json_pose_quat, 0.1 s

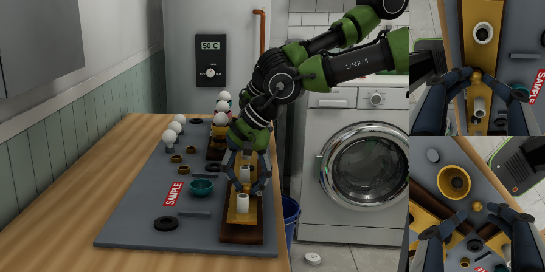R 381 -161 63, 0 0 -100, -79 62 0, 36, tips 0 -27 145, 12 26 147, -12 26 146. L 388 165 75, 0 0 -100, 100 -8 0, 17, tips 0 18 145, 12 -16 146, -12 -16 146. Base. Camera 373 971 470, 12 -94 -33, -99 -13 -1
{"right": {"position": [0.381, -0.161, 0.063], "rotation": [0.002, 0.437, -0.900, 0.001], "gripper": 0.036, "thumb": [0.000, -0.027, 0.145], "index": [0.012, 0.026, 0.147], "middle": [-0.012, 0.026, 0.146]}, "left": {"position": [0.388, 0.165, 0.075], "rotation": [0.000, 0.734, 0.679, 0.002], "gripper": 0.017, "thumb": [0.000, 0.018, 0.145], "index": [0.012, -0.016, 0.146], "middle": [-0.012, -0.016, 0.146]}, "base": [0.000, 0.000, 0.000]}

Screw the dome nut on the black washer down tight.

{"left": {"position": [0.388, 0.164, 0.075], "rotation": [0.000, 0.731, 0.682, 0.001], "gripper": 0.020, "thumb": [0.000, 0.021, 0.145], "index": [0.012, -0.019, 0.146], "middle": [-0.012, -0.018, 0.145]}}
